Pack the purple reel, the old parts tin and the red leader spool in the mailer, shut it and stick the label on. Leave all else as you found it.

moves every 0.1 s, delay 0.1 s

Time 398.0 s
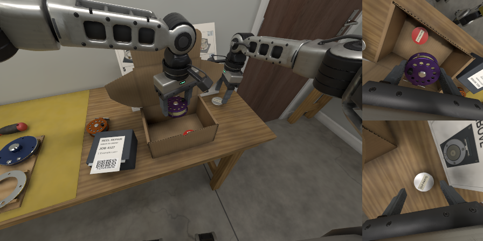C549 R542599375487599498486500599079e575531310 L495578333496600506419500441073e433508299 E494549

R500505501500498500495 L498512503
R498511502500495500490 L497526506
R497515502500494500500 L496540509
R497514502500494500500 L495547510
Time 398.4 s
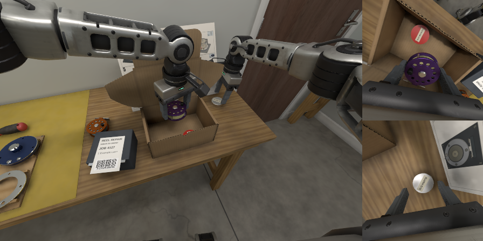C549 R541602375487599497481500598069e573532310 L494585335496600505419500441073e433512300 E494549

R499512501 L496545507e505523503
R498509500 L498537504
R499509499 L500527501
R499508500 L500518499
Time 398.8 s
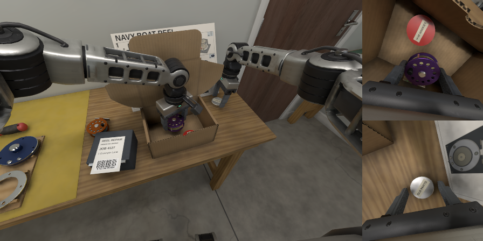C549 R541607376487599497477500597069e570535311 L493604337496600505419500441073e435522302 E494549

R500505500 L500508500
hold
L500500500
hold
R500500500500500500473 L500500500500500500511
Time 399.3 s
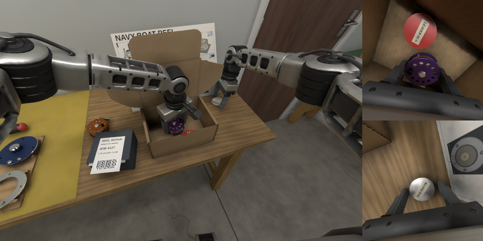C549 R541609376487599497477500597069e569537311 L493607337496600506419500441073e436525302 E494549

hold
hold
hold
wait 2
R502488501 L500487500
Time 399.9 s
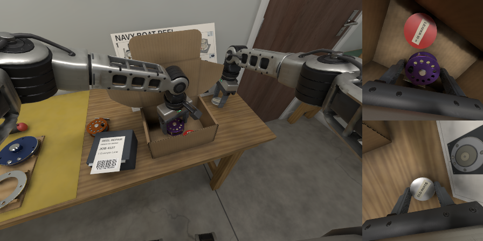C549 R541609376487599497477500597054e569537311 L493607337496600506419500441084e436525302 E494549

R507474502500499500500 L500473499
R516460505500497500500 L500466493
R524454505500495500500 L500465484e492474497
R523455500500493500500e517475497 L498463470
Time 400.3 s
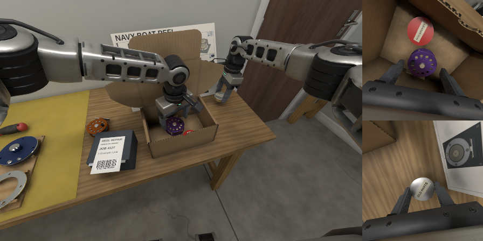C549 R544599377487599497475500597054e572532311 L493598336496600506419501441084e434520301 E494549

R516462490500491500500e522476494 L497462458500500500495
R506470475500487500500 L490463456
R498476461499483500500 L483464460499500501489
R492479451499481500500 L475463465
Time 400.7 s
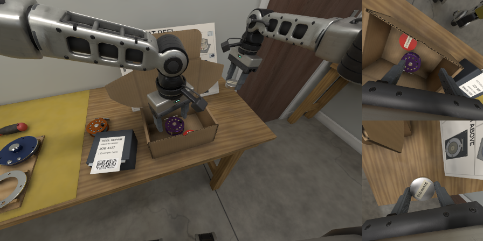C549 R551581370488599495459500591054e587520305 L490580318496600507419501441068e423504296 E494549

R488481446499480500500 L466462468499500500492
R482484444499478500500 L458467470
R475487446499477501500 L453474472
R468491453499476501500e502492497 L450486475e452497464
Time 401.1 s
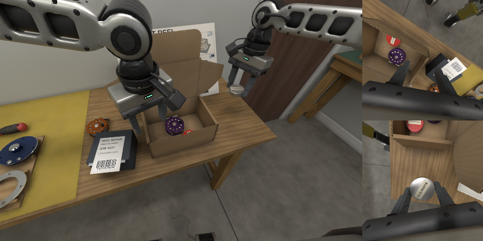C549 R544574347491599492432500574054e599516298 L474565305496600506419501441060e404497285 E494549

R461495461499475500500 L448497478e453504461
R453500469499474500500 L456503483
R448505477499474500500 L469504489
R445509484499475500500 L483503494
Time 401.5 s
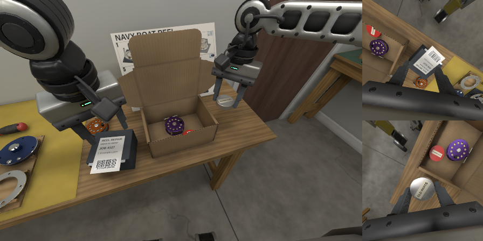C549 R527572331495599488410501544054e590514303 L455563296497600506419501441060e388500271 E494549

R444510488500476501500 L494502498
R445510490500477501500
R448509491500478501500e451503514
R459507494500483500500
